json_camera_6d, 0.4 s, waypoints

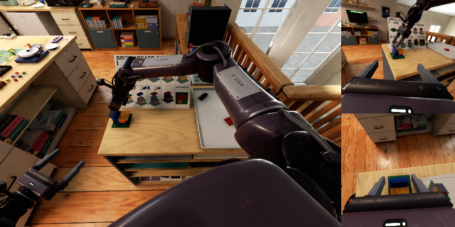R -298 -22 670, -54 52 66, 0 -78 62, 73. L -378 167 483, 36 -59 72, 93 29 -23, 110. Base. Head -31 51. Camera 612, 0 -63 -78
{"right": {"position": [-0.298, -0.022, 0.670], "rotation": [-0.839, -0.342, -0.423, 0.005, -0.782, 0.623], "gripper": 0.073}, "left": {"position": [-0.378, 0.167, 0.483], "rotation": [0.072, -0.751, -0.657, 0.930, 0.289, -0.228], "gripper": 0.110}, "base": [0.000, 0.000, 0.000], "head": [-0.534, 0.892]}

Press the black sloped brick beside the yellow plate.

{"right": {"position": [-0.243, -0.051, 0.628], "rotation": [-0.838, -0.397, -0.374, 0.094, -0.781, 0.618], "gripper": 0.076}, "left": {"position": [-0.378, 0.167, 0.483], "rotation": [0.073, -0.751, -0.656, 0.930, 0.289, -0.227], "gripper": 0.110}, "base": [0.000, 0.000, 0.000], "head": [-0.532, 0.892]}
